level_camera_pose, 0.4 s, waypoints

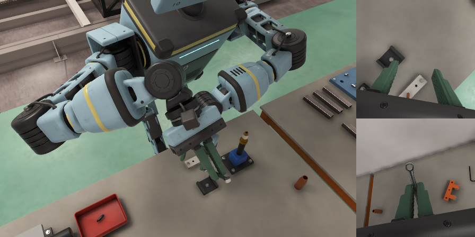R 84 483 260, 49 65 -58, -84 16 -52, 8. L 59 759 444, -14 95 -29, -88 2 48, 60. Base. Camera 1691, 1 77 63, 100 -2 0
R521621315549565442416516448008 L515690361486595471412502548060 B500500500

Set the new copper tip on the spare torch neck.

R521621315549565442416516448000 L519699375499600499414500551068
